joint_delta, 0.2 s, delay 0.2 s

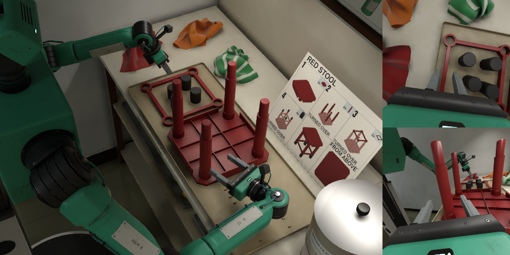R joints 27 25 -20 73 -59 100 -87, 557 -169 123, -32 95 0, 95 32 0, 71. L joints 24 44 -22 103 -140 85 24, 625 380 80, 41 0 -91, 0 -100 -1, 32. Torso joints 679. Base. Camera -1 -1039 1378, 32 61 -73, 89 -46 0

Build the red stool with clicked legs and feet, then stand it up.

R500500500501499499500500 L496495494485493483496500 B500500500
